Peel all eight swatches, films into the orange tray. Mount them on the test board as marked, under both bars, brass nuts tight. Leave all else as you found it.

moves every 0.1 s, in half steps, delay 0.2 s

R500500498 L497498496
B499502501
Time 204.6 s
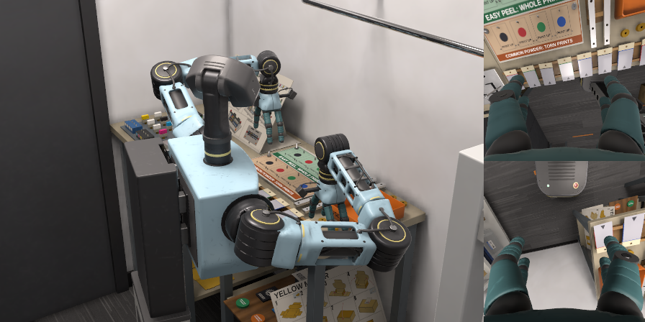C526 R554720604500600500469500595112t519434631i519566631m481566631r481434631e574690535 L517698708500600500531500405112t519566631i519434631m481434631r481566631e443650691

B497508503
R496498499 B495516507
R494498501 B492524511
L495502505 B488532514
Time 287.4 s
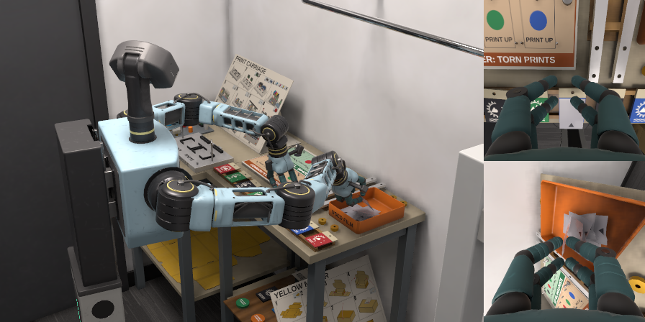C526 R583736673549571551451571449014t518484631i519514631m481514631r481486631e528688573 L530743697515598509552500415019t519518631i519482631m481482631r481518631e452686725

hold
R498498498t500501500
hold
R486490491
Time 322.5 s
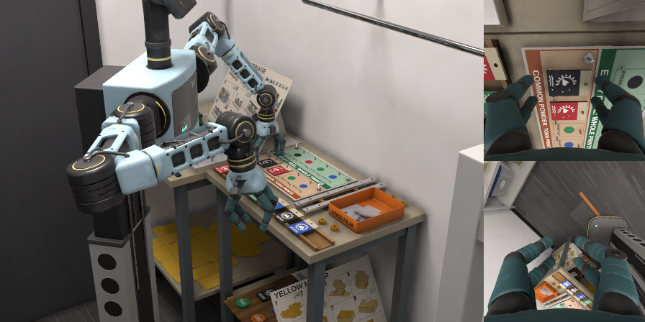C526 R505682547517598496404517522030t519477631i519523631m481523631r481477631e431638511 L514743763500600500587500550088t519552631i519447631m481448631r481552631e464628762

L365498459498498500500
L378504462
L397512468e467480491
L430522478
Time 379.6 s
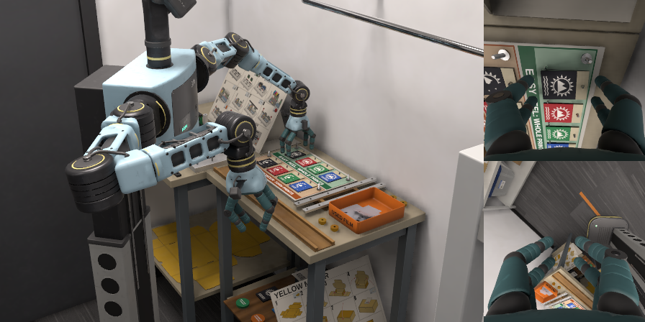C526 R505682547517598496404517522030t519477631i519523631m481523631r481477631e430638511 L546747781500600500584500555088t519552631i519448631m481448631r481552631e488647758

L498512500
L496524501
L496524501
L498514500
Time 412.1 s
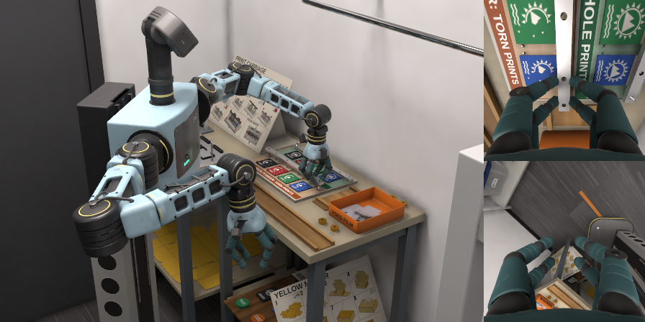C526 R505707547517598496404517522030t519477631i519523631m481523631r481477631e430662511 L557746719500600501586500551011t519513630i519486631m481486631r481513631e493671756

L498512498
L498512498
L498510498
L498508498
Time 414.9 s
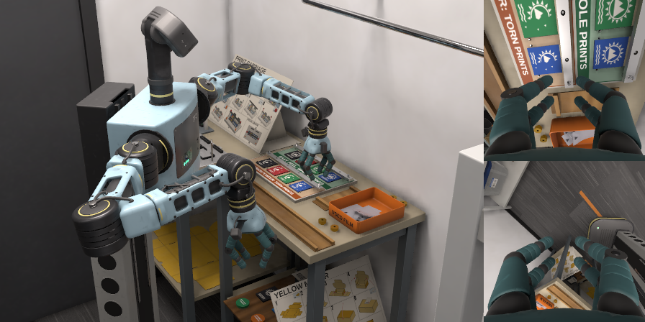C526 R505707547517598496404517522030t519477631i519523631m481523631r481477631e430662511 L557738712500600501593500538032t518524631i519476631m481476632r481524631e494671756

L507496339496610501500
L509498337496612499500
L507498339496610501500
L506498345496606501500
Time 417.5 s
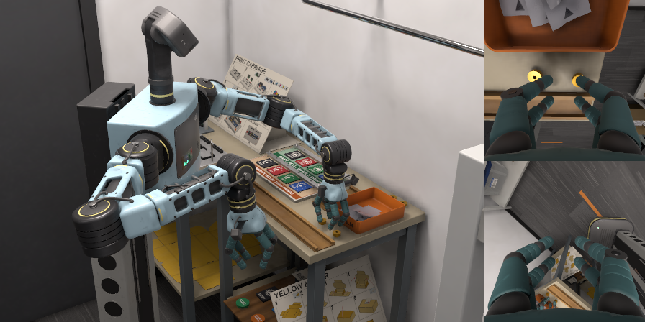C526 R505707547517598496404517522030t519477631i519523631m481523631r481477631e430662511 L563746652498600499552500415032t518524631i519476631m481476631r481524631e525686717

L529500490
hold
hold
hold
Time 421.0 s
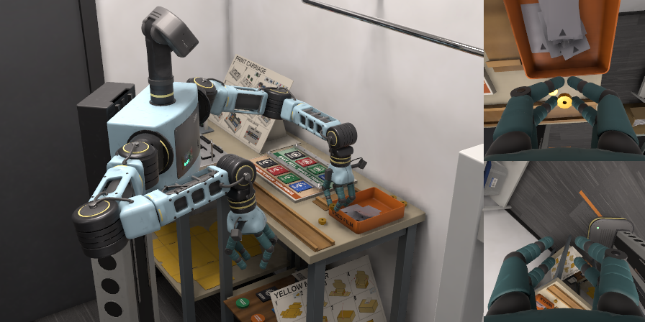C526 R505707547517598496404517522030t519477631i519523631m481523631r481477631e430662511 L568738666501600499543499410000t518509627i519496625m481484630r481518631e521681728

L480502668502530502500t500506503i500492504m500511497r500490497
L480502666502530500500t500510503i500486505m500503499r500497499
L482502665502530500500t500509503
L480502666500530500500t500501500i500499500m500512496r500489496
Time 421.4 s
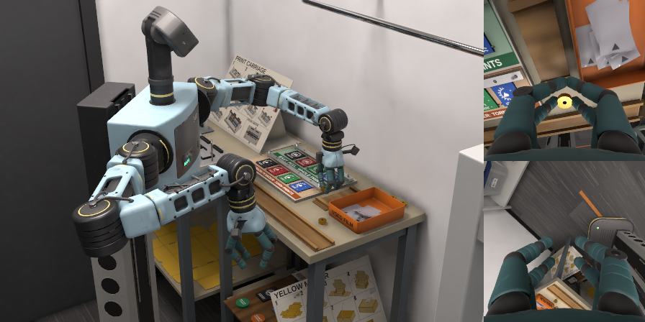C526 R505707547517598496404517522030t519477631i519523631m481523631r481477631e430662511 L565738697500600499525499403001t518511628i519494626m481483631r481518631e505675749

L480500666500530500500t500490496i500513494m500522490r500479491
L480500666502530500500t500482491i500526486m500532482r500468483
L482500665502530500500t500483492i500524486m500534480r500465481
L481502663502530500500t500492496i500513492m500531482r500468483
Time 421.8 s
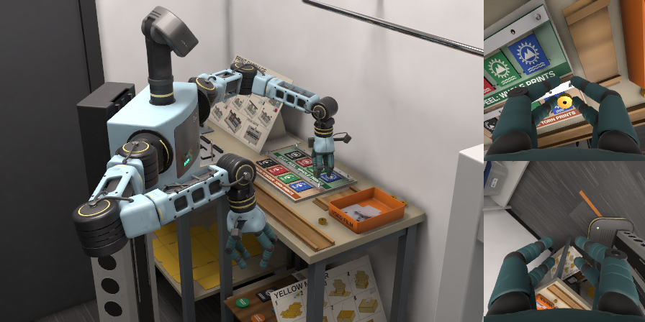C526 R505707547517598496404517522030t519477631i519523631m481523631r481477631e430662511 L562739721500600499510499400008t518514629i519490627m481484631r481518630e494670756

L481500663502530500500t500498499i500504498m500523489r500476489
L479500664502530500500t500504502i500495502m500514494r500485494
L480500666502530500500t500510504i500486506m500505499r500495499
L479500662502528500500t500510504i500486505m500503499r500497499
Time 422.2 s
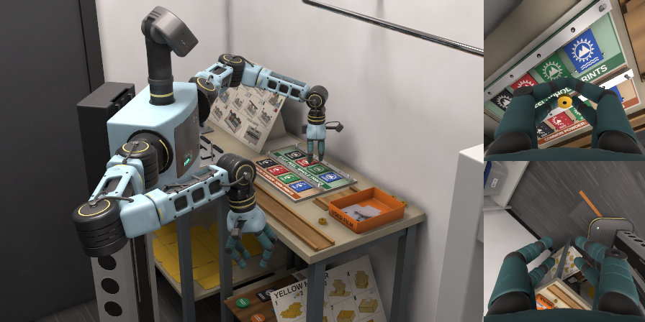C526 R505707547517598496404517522030t519477631i519523631m481523631r481477631e430662511 L559740748500600499493499400000t518509626i519498624m481484630r481517630e485664760

L482500655502528500500t500501501i500498501m500513496r500488496
L482502637502524500500t500489496i500514493m500524489r500477490
L483506614502520500500t500481491i500527485m500534481r500466482
L483512585502514500500i500521488m500532482r500467482
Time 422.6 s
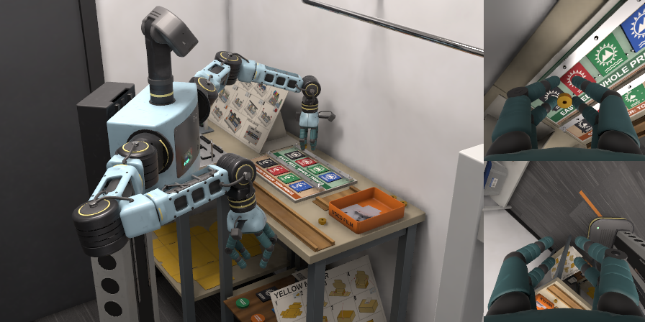C526 R505707547517598496404517522030t519477631i519523631m481523631r481477631e430662511 L555740778500600499475499403012t518516630i519488628m481483631r481518631e484664760

L484518561t500495497i500508496m500527486r500473486
L485518536t500502501i500498501m500518492r500482492
L490512519502502500500t500508503i500489504m500508497r500492497
Lt500511504i500485506m500503499r500497499
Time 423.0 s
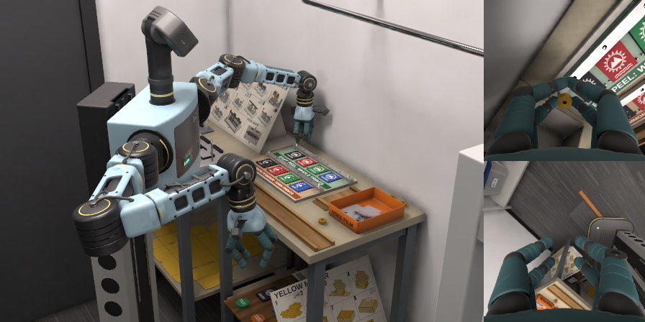C526 R505707547517598496404517522030t519477631i519523631m481523631r481477631e430662511 L552742791500600499467499405000t518508626i519498624m481484631r481517631e486666759

Lt500506502i500490504m500507498r500493498
Lt500496498i500505498m500516493r500483494
Lt500485494i500520490m500527487r500473487
Lt500481490i500528483m500535479r500465479
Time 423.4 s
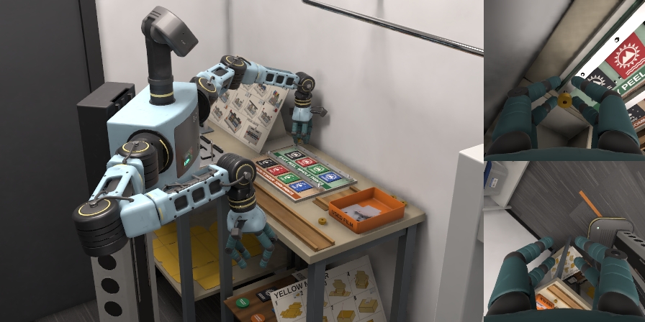C526 R505707547517598496404517522030t519477631i519523631m481523631r481477631e430662511 L551744794500600499467500406016t518518630i519486629m481483631r481519631e486666759

Lt500487494i500519489m500533481r500466481
L497498496t500494497i500509495m500528485r500472485
L499498494t500501501i500500501m500520491r500481492
Lt500507503i500491504m500510496r500490497
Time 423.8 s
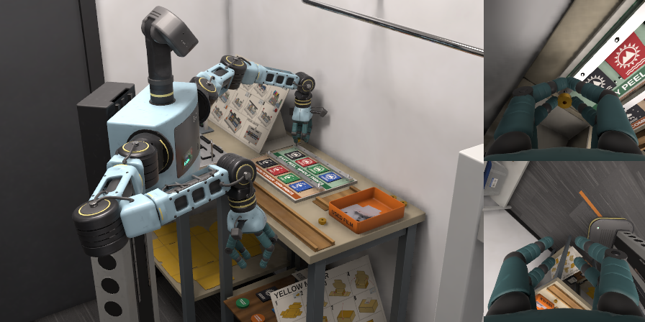C526 R505707547517598496404517522030t519477631i519523631m481523631r481477631e430662511 L551744794500600500467500406000t518508626i519498624m481484630r481517630e486666759

Lt500511504i500485505m500503499r500497499
L498496498t500507503i500490504m500507498r500493498
Lt500496499i500504499m500516494r500484494
Lt500486494i500519491m500527487r500473487
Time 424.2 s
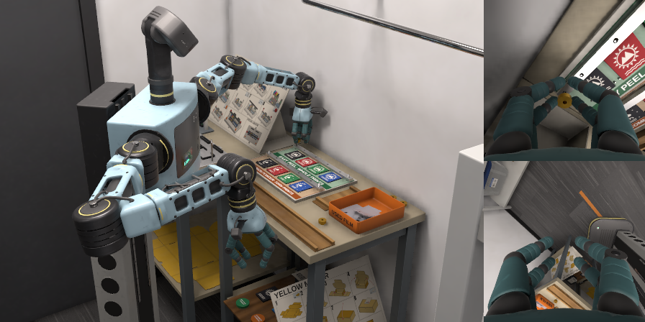C526 R505707547517598496404517522030t519477631i519523631m481523631r481477631e430662511 L551744793500600500467500406012t518517629i519488628m481483631r481518631e486666759

L498498498t500482491i500525485m500533481r500466481
Lt500489494i500516490m500531483r500469483
L498500498t500498499i500504498m500523489r500477489
L496502501t500505502i500494503m500513495r500487495
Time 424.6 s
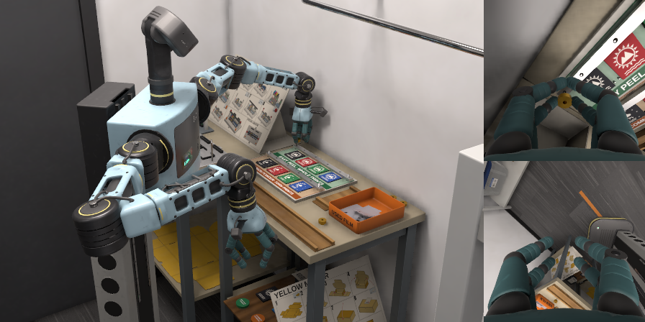C526 R505707547517598496404517522030t519477631i519523631m481523631r481477631e430662511 L551743793500600500467500406000t518508626i519498624m481484631r481517630e486666759

L496504503t500511504i500485506m500503499r500497499
L496506501
L496508501t500502501i500496502m500509497r500491497
L496510499t500494498i500507497m500515494r500485494
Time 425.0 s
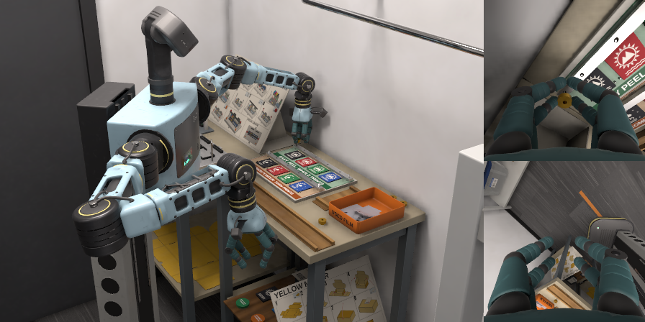C526 R505707547517598496404517522030t519477631i519523631m481523631r481477631e430662511 L551744794500600499467500406010t518516629i519490628m481483631r481518631e487666759

L498510500
L498510498t500497499i500506498m500514495r500486495
Li500502500m500513495r500487496
L498504498
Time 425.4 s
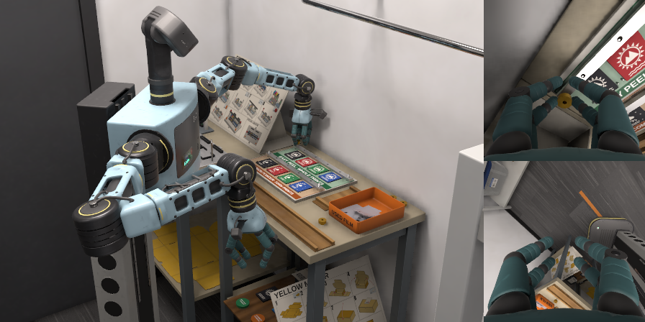C526 R505707547517598496404517522030t519477631i519523631m481523631r481477631e430662511 L551746794500600499467500406004t518512628i519492626m481483631r481518630e487667759

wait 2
Lm500512495r500488495
Lr500488496
L498500498500506500500t500498500i500502499m500515494r500485494
L497500495500534500500t500494498i500509496m500521491r500478491
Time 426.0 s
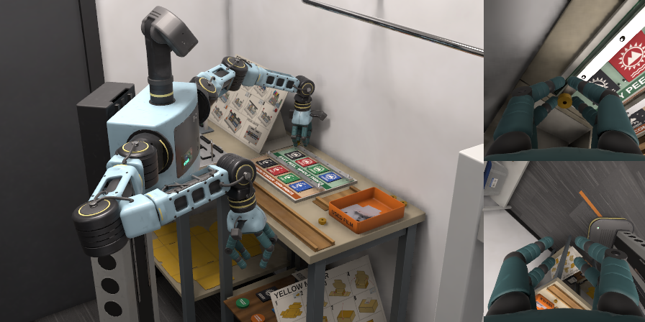C526 R505707547517598496404517522030t519477631i519523631m481523631r481477631e430662511 L551747794500600500467500406003t518512628i519493627m481484630r481518630e487667759

L494500489500566500500t500493497i500509495m500522490r500477490
L491500488500590500500t500496498i500506497m500521491r500479491
L489498486500596500500t500503501i500496501m500513495r500487495
L492500489500570500500t500509503i500487504m500503499r500497499
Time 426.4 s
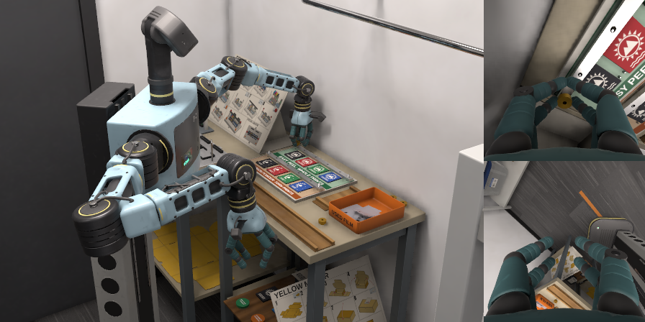C526 R505707547517598496404517522030t519477631i519523631m481523631r481477631e430662511 L551747793500600500447500415000t518509627i519497625m481484630r481517630e487667759

L495500495500540500500i500488504
Lt500501501i500497502m500510497r500490497
L498498498t500492497i500510496m500518493r500481493
Lt500488496i500517493m500523490r500477490
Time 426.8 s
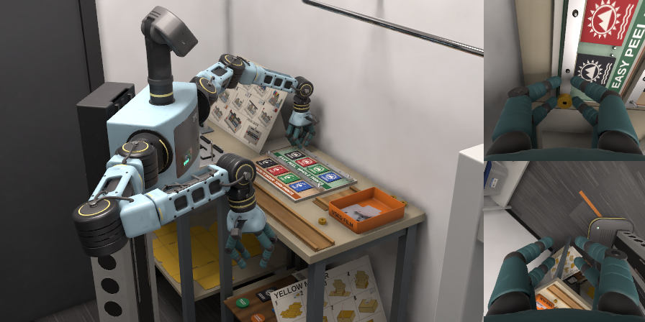C526 R505707547517598496404517522030t519477631i519523631m481523631r481477631e430662511 L550747791500600500419500441014t518516630i519487629m481483630r481519630e485666760

Lr500477490
Lt500497499i500506497m500521491r500478491
L498498498505498503500t500499499i500503498m500519492r500480492
L499496496512498508500t500504501i500495502m500509496r500489496
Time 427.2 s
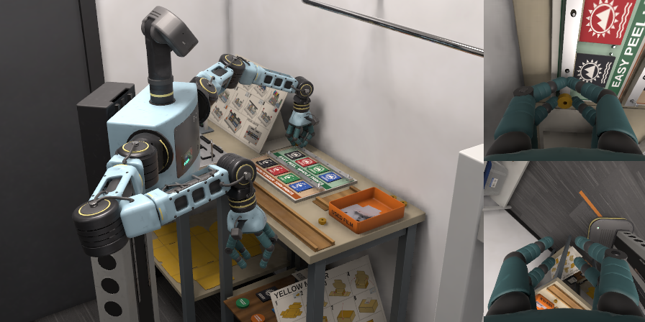C526 R505707547517598496404517522030t519477631i519523631m481523631r481477631e430662511 L550747791500600500419500442000t518509627i519497625m481484630r481518630e485665760

L496490501514494509500t500510503i500485505m500498500r500500499
L488478509512488508500t500512504i500483506m500495501r500504501
L474474524507478503500i500486504m500495501r500504501
L459480539502466502500m500496500
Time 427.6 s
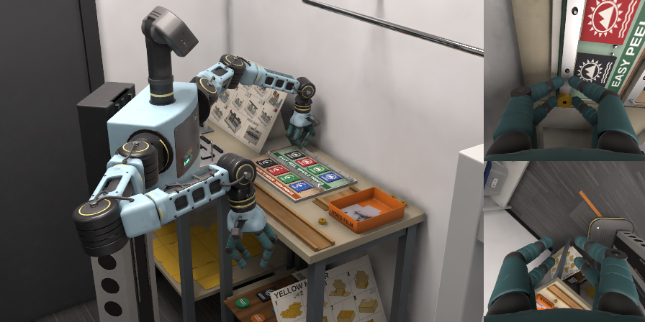C526 R505707547517598496404517522030t519477631i519523631m481523631r481477631e430662511 L549747791496600505420500440010t518515629i519489628m481482631r481519630e485666759

L456492536500442500500m500498500
L465498520500410500500
L479502498500382500500
L490502484500366502500
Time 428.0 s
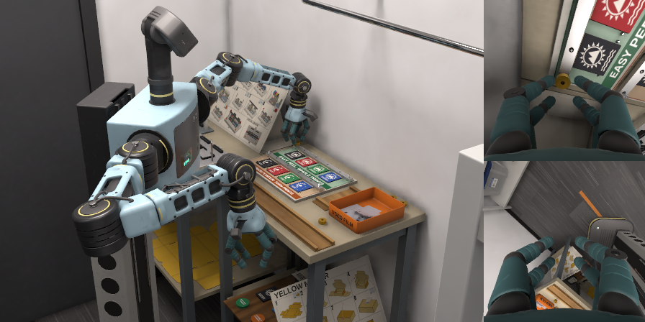C526 R505706547517598496404517522030t519477631i519523631m481523631r481477631e430662511 L543744797493600505442500419027t518522631i519479631m481478631r481522631e483664760

L495502478500360500500
L499502476501358494500
L499504478504358489500
L504504479507358486500
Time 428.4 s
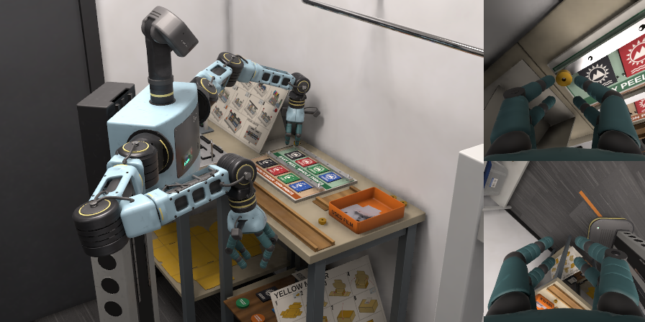C526 R505707547517598496404517522030t519477631i519523631m481523631r481477631e430662511 L542745794492600499516500401027t518522631i519479631m481478631r481522631e483664760

L508504480508358488500
L513504483507356492500
L518502488503356495500
L521502492502358498500
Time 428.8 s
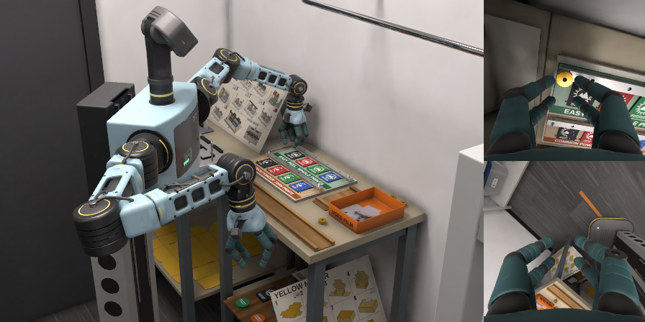C526 R505707547517598496404517522030t519477631i519523631m481523631r481477631e430662511 L544746791499600500583500444027t518522631i519479631m481478631r481522631e480661761

L520502498500358500500
L519502502500358500500
L519502504500358500500
L518502508500358500500
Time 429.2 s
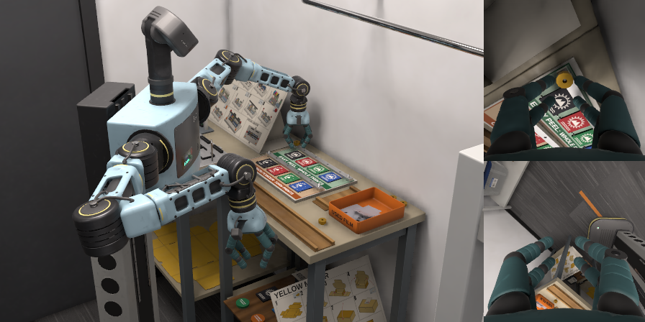C526 R505707547517598496404517522030t519477631i519523631m481523631r481477631e430662511 L547746790500600500599500511027t518522631i519478631m481478631r481522631e482662760

L514502509500382500500
L506502507500424500500
hold
hold
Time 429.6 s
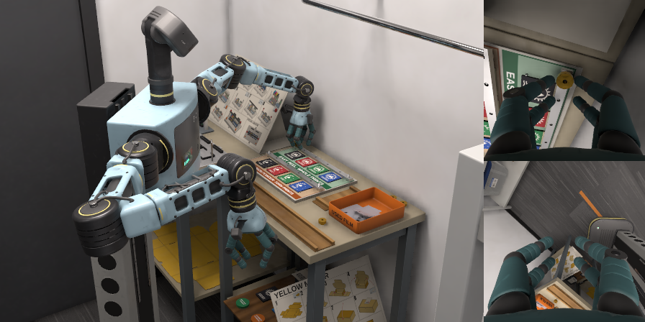C526 R505707547517598496404517522030t519477631i519523631m481523631r481477631e430662511 L550747792500600499562501579027t518522631i519478631m481478631r481522631e486666759

L498498498
hold
Lt500494500i500505500m500505500r500494500
hold
L498498498502502500500t500497500i500505500m500505500r500494500
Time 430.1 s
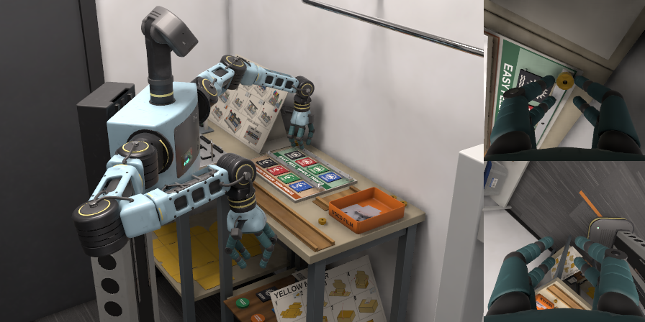C526 R505707547517598496404517522030t519477631i519523631m481523631r481477631e430662511 L550747792500600500558501582027t518522631i519479631m481478631r481522631e486666759

L498498498i500501500r500498500
L497498496500510500500t500492497i500510497m500508497r500491497
L492498493500548500500t500486494i500519492m500517493r500483492
L485498489500594500500t500482492i500525488m500521489r500478488
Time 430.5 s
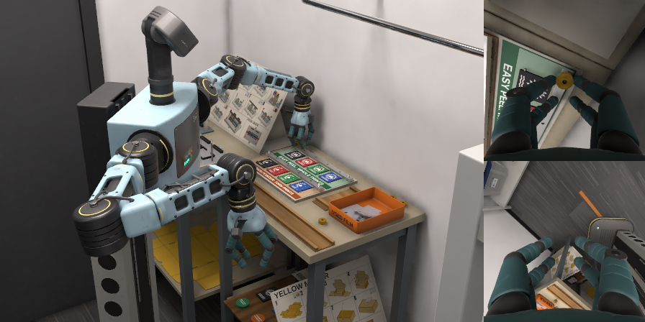C526 R505707547517598496404517522030t519477631i519523631m481523631r481477631e430662511 L550747792500600500558500581022t518519632i519481631m481483631r481516631e486666759

L479498488500628498500i500524489m500516492r500484492
L475496489500642500500t500483494i500524489
L474496493500646500500
L473496498500648500500
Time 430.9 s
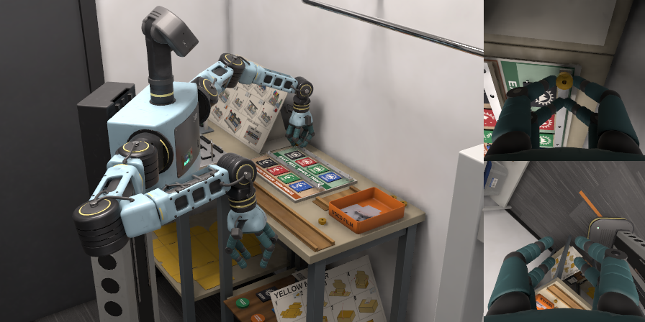C526 R505707547517598496404517522030t519477631i519523631m481523631r481477631e430662511 L549747791500600500591500542018t518517630i519483631m481494627r481505627e483663760

L474496503498648500500
L475496509498648502500
L479496515495648505500
L483496518492648510500
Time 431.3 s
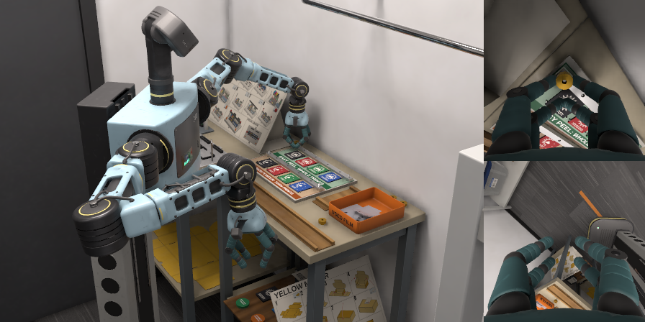C526 R505707547517598496404517522030t519477631i519523631m481523631r481477631e430662511 L545747791500600500592500460018t518517631i519483631m481494627r481505627e481661761

L488494519493648514500
L492494520495648513500
L496496521498648509500
L500496520500648502500
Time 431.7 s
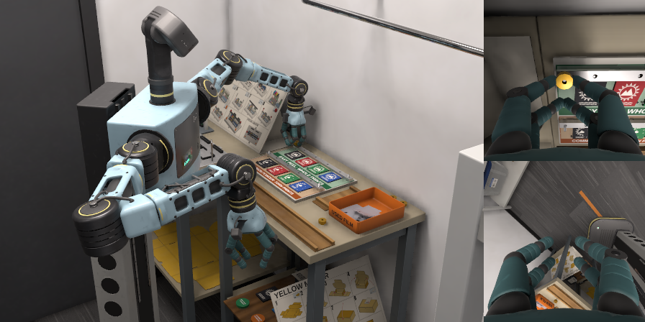C526 R505707547517598496404517522030t519477631i519523631m481523631r481477631e430662511 L542747793493600498531500405018t518517631i519483631m481494627r481505627e484664760

L504496520500648498500
L508496517500640498500
L506496511500600500500
L503496505502556500500
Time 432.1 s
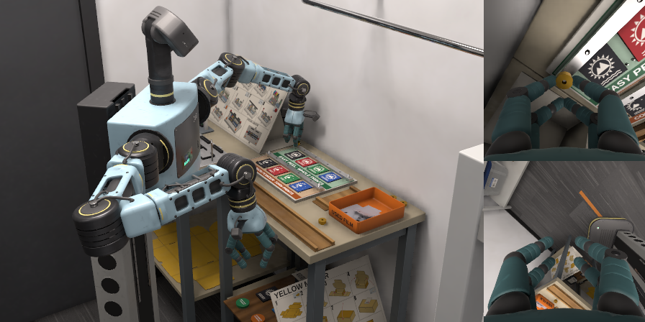C526 R505707547517598496404517522030t519477631i519523631m481523631r481477631e430662511 L543747797493600504450500414018t518516631i519483631m481494627r481505627e484664760

hold
hold
hold
hold
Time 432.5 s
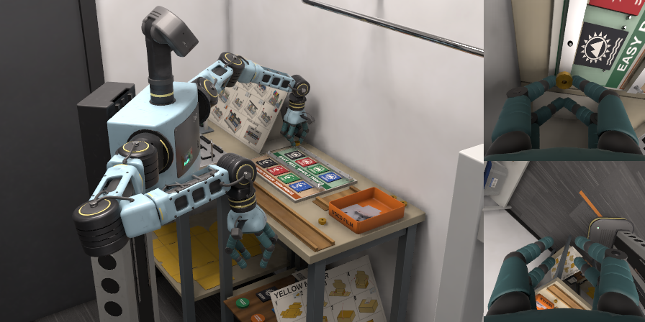C526 R505707547517598496404517522030t519477631i519523631m481523631r481477631e430662511 L544747798494600507423500436018t519516631i519483631m481494627r481505627e484664760

L498496498500498500500t500492497i500513495m500506497r500494497
L496496499500494500500t500499500i500499500m500501500r500501500
L495496497500476500500t500502500i500498500m500498500r500502500
L492498493500452500500t500504500i500496500m500496500r500504500
L491498488500418498500m500496500
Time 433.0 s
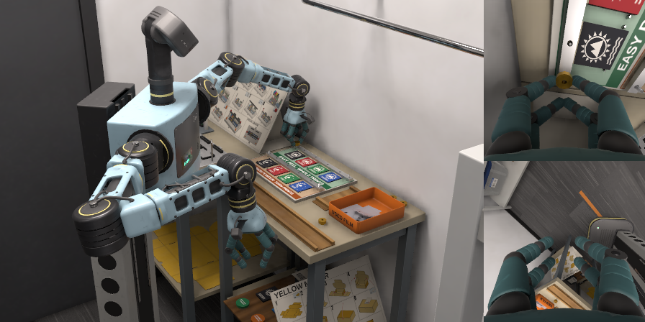C526 R505707547517598496404517522030t519477631i519523631m481523631r481477631e430662511 L544747798494600507424500435019t519517631i519482631m481493627r481506627e484664760

L490498484500388498500
L490498482500370500500i500501500m500494502r500507502
L492498479500364500500i500501500m500492503r500509503
L497500478499362496500m500492503r500509503
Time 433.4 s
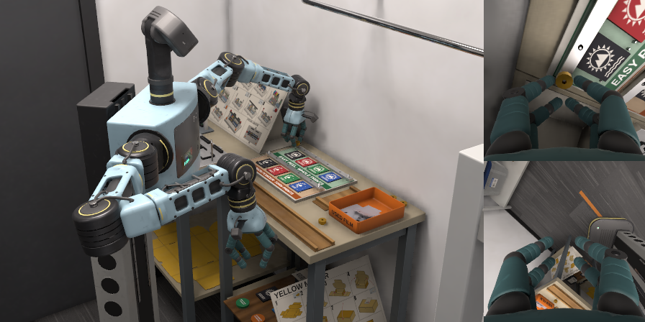C526 R505707547517598496404517522030t519477631i519523631m481523631r481477631e430662511 L543746797493600504455500411027t519521631i519478631m481489627r481509627e484664760

L499500478502362489500m500494502r500507502
L504500479505360487500m500496501
L506500478508360488500i500499500m500497501r500503501e479482506
L512500481507360492500
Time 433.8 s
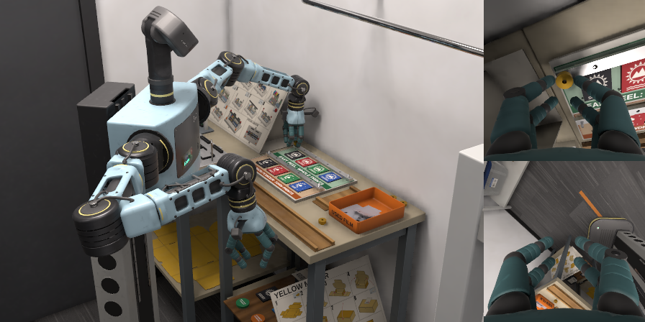C526 R505707547517598496404517522030t519477631i519523631m481523631r481477631e430662511 L542747793495600498540500408026t519521631i519479631m481481630r481519630e482662760

L518498486503360495500
L518500490502362498500
L520498496500362498500r500501500
L518498500500360500500
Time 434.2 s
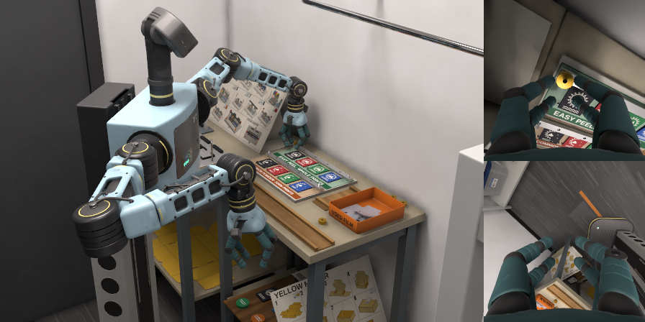C526 R505707547517598496404517522030t519477631i519523631m481523631r481477631e431663511 L544747791500600500590500455027t519521631i519478631m481479631r481521631e481661761

L519498504500360500500
L518498506500360500500
L516498509500368500500
L510498508500406500500
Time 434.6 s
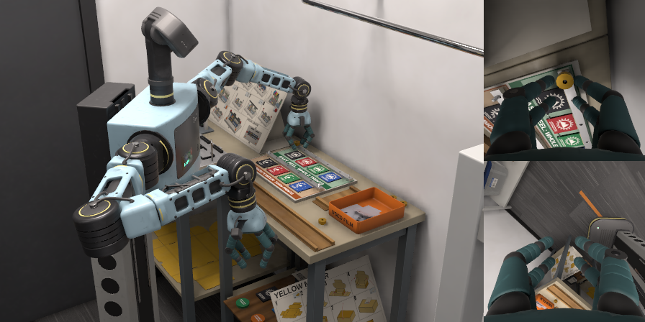C526 R505707547517598496404517522030t519477631i519523631m481523631r481477631e430663511 L548747791500600500591500542027t519521631i519478631m481479631r481522631e484665760

L505500505500448500500
L500498502
hold
hold
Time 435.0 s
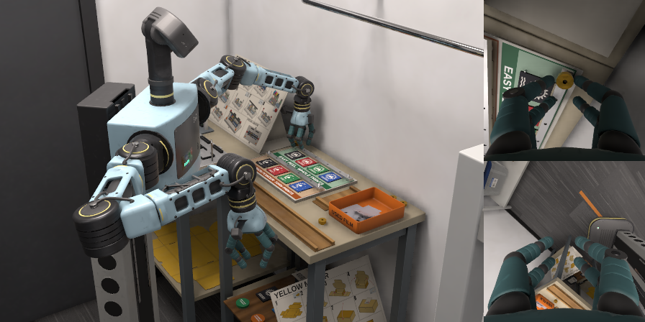C526 R505707547517598496404517522030t519477631i519523631m481523631r481477631e430663511 L550747792500600499559501581027t519521631i519478631m481479631r481522631e486667759

hold
Lt500495500i500505500m500505500r500495500
L498498498502502500500
Lt500498500i500505500m500505500
L495498497500510500500t500501500i500500499m500504500r500495500
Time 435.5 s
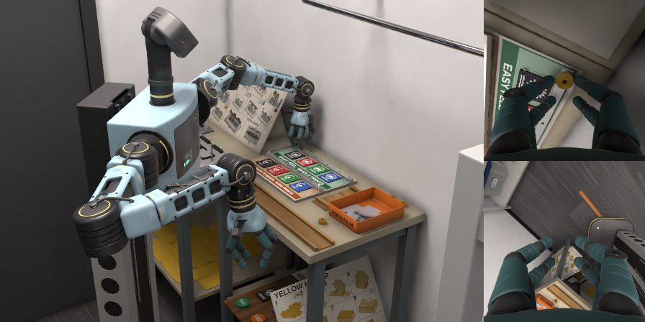C526 R505707547517598496404517522030t519477631i519523631m481523631r481477631e430663511 L550747792500600500558500582023t519519631i519480631m481481631r481520631e486667759

L491498494500548500500t500493498i500509497m500508497r500492498
L485498489500594500500t500486495i500518493m500516493r500484493
L481498488500628500500t500482492i500524489m500521489r500480489
L477498488500642500500t500484493i500523490m500516492r500485492
